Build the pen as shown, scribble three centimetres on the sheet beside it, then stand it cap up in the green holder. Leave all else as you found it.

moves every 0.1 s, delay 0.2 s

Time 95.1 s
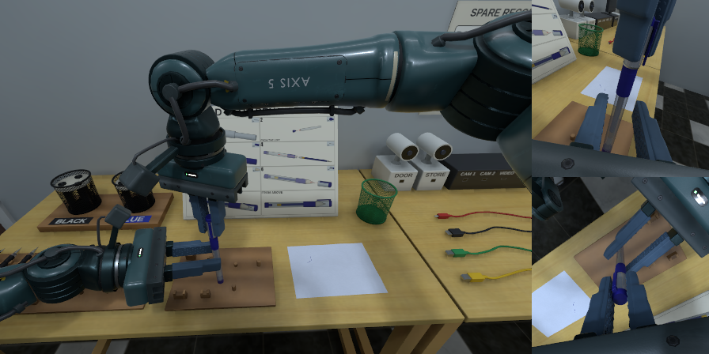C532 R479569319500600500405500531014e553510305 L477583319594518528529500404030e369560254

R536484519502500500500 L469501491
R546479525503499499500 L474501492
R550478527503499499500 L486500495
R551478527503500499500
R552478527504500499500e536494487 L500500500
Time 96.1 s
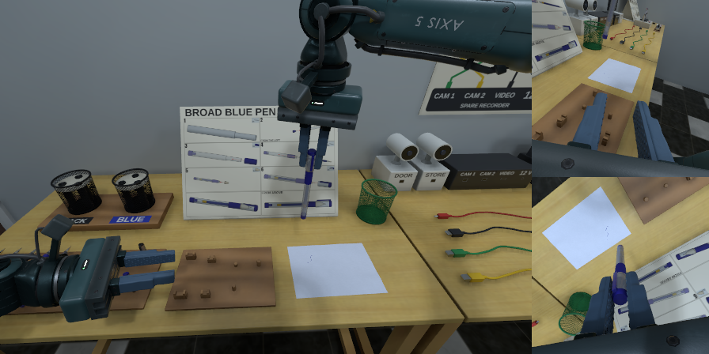C532 R525550343501599510405497530014e588508296 L462584314594518528529500404030e365554242

R554499529504501499500
R555501529504501499500
R554502529504500499500e516507493
R552502528504500499500e512506494
R542501523503500500500e508506497
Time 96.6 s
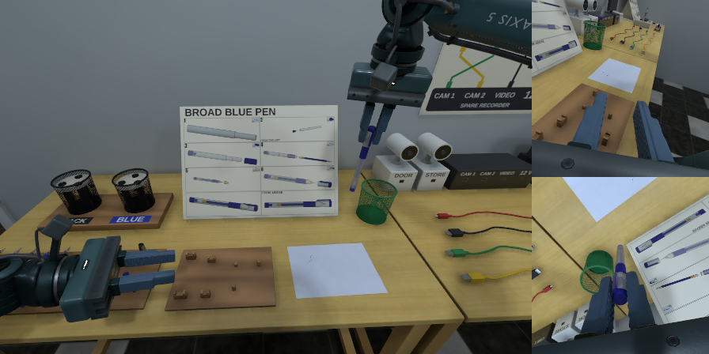C532 R556548359502599517405497531014e599512291 L462584314594518528529500404030e365554242

R530501516502500500500e505505499
R515501509
R504500503
hold
hold
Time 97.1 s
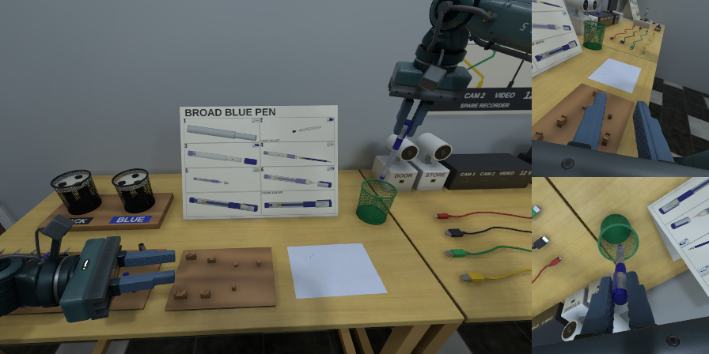C532 R573549367502598520405496530014e602515291 L462584314594518528529500404030e365554242

hold
hold
R499500500
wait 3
R500515499
R501531498
R502541498
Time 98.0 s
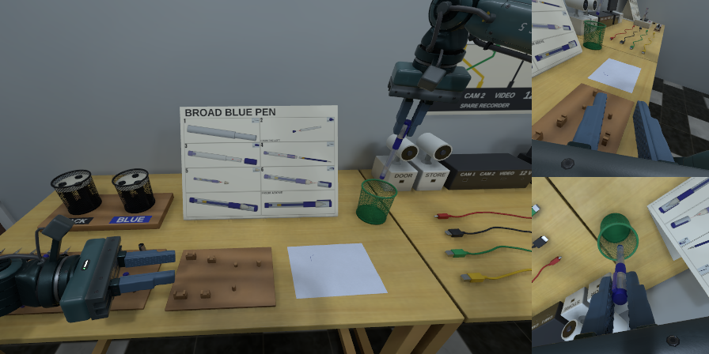C532 R572549367502598520405496530014e603516291 L462584314594518528529500404030e365554242

R501544498501500500500
R501544498
R501539498
R501527498
R500516499
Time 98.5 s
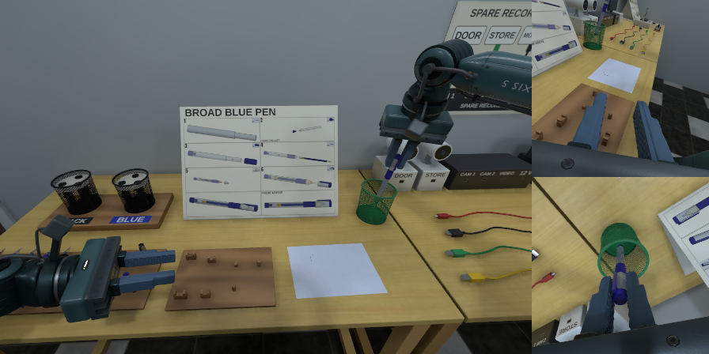C532 R573572366503598521405496530014e608525289 L462584314594518528529500404030e365554242

R500509500
R500507500
R500504500
hold
hold
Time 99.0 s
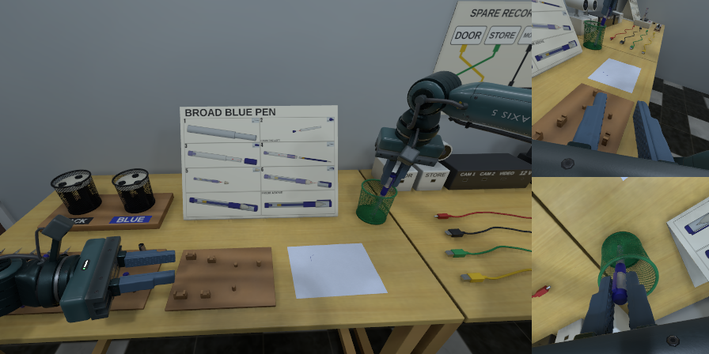C532 R573580366502598521405496530014e609527289 L462584314594518528529500404030e365554242

R501502500
R501503501
R500503501
hold
hold
hold
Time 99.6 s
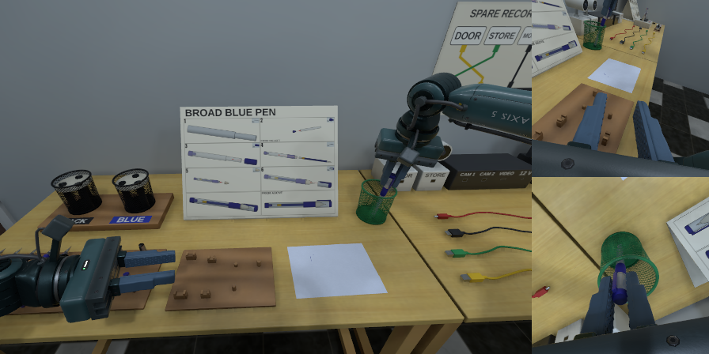C532 R573580366502598521405496530014e609527290 L462584314594518528529500404030e366554242

R501502500
R501501500499500500520e499495499
Re498495500
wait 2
R500497500
R499490498
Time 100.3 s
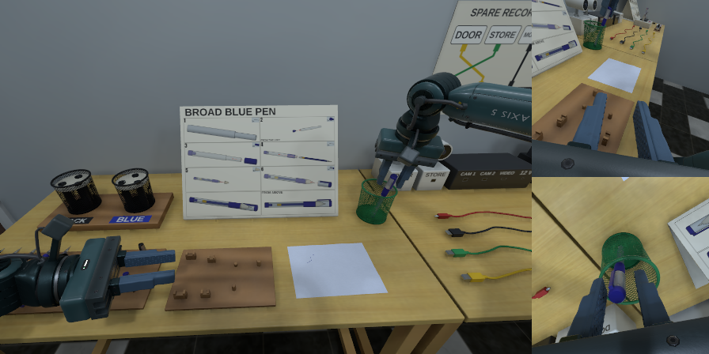C532 R573580366502598520405496530034e609526289 L462584314594518528529500404030e365554242

R499480495
R499468493
R499461492
R499462491
R499467492
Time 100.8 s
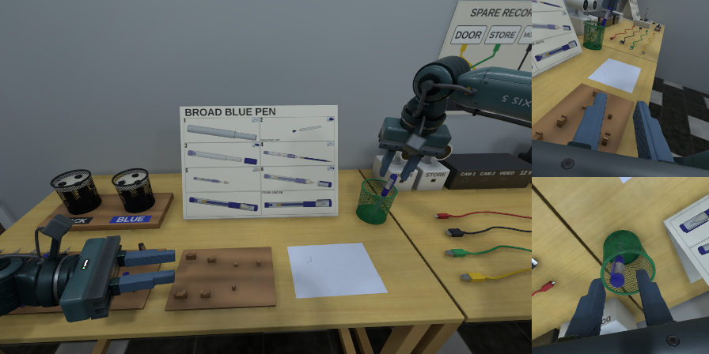C532 R573569364502598521405496530034e609521287 L462584314594518528529500404030e365554242

R500481496
R500494499
hold
hold
hold
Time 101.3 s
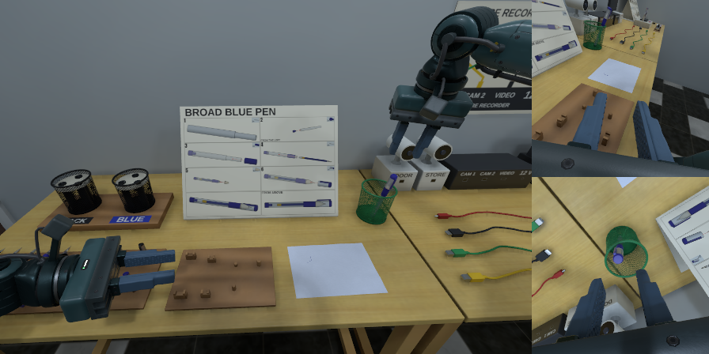C532 R572558361502598521405496530034e608518286 L462584314594518528529500404030e365554242

hold
hold
hold
hold
hold
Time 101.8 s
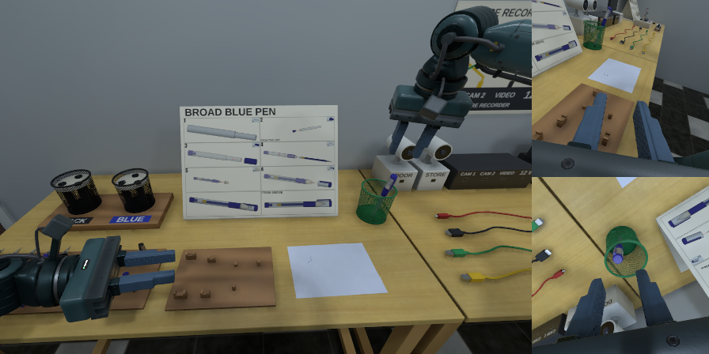C532 R572558361502598521405496530034e608518286 L462584314594518528529500404030e365554242

hold
hold
hold
hold
hold
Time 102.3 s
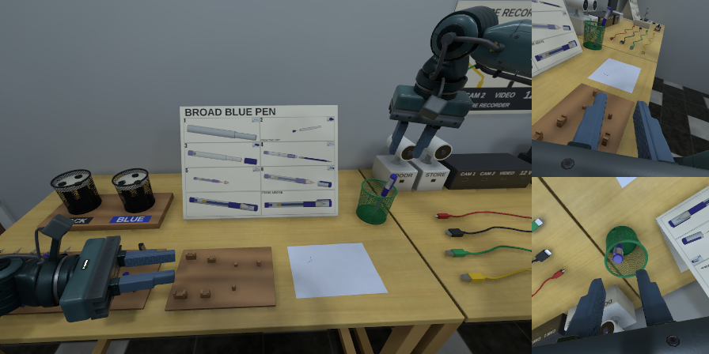C532 R572558361502598521405496530034e608518286 L462584314594518528529500404030e365554242

done
